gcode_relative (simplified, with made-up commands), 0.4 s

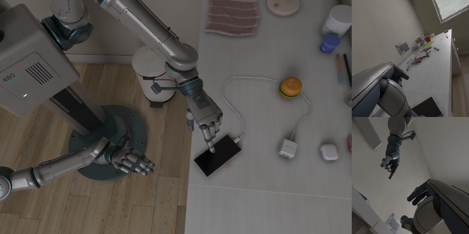R 555 122 29, 93 32 -16, 11 17 98, 36, tips 15 27 122, 22 78 123, 4 78 122, -12 78 119, -16 31 83. L 611 288 135, 33 -24 -91, -93 6 -35, 56, tips 15 4 122, 15 -99 120, 6 -37 86, -8 -32 78, -18 -32 70. Camera 768 135 766, -37 20 -91, 63 78 -8

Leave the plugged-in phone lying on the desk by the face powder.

M2
